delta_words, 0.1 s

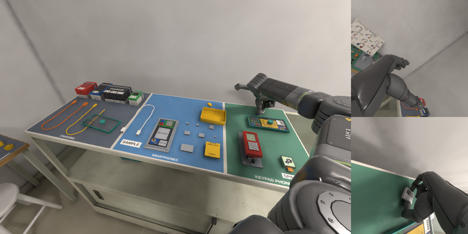R 461 467 620, 21 96 -18, 71 -2 71, 15, tips 17 25 107, 18 67 108, 7 43 66, -10 40 59, -21 39 54. L -565 94 59, 9 1 100, 100 5 -9, 96, tips 15 12 123, 21 -106 124, 4 -106 125, -13 -107 122, -28 -104 102. Base. Head -32 39. Camera 471, 0 63 78, 100 0 0

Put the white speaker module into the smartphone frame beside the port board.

R left 5 up 24 near 2 tipaway 3 ccw 5 tipleft 2 close 15t500503499i501495498m500501499r500501498l500501499 L right 0 tipaway 0 B500500500 E500500
